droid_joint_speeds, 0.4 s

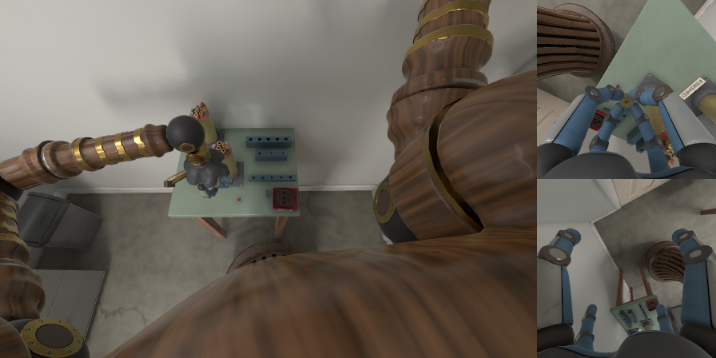R joints 30 107 85 116 72 87 -57, 108 -751 427, 0 0 -100, 0 100 0, 195, tips 0 -110 179, 109 0 179, 0 109 179, -109 0 179. L joints 36 74 -102 134 -110 93 158, 429 40 178, 0 0 -100, 52 85 0, 20, tips 0 20 178, 20 0 179, 0 -20 178, -20 0 178. Torso joints 467. Base. Camera 92 -25 830, 40 -16 -90, -37 -93 0

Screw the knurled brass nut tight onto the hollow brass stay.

[0.00, 0.00, 0.00, 0.00, 0.00, 0.00, 0.00, 0.00, 0.000, 0.000, 0.000, 0.000, 0.000, 0.000, 0.000, 0.000, 0.000, 0.000, 0.000, 0.000, -0.27, 0.17, 0.45, -0.29, 0.40, 0.16, 0.18, 0.97, 0.000, 0.000, 0.000, 0.000, 0.002, 0.001, 0.000, -0.003, 0.002, 0.000, 0.000, 0.002, 0.000, 0.000, 0.000, 0.000]
